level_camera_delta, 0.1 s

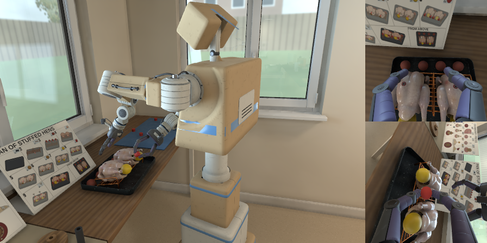R -233 525 1093, -72 55 -41, -61 -79 0, 18, tips 0 -18 146, 0 17 146. L -400 505 1115, -55 83 10, 17 0 99, 76, tips 0 47 146, 0 -46 146. Base. Camera 659, -1 32 95, 100 3 0

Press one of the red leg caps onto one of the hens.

R500500501500500500485t500505498i500493498 L499501501500500500501t500500500i500499501 B483546475
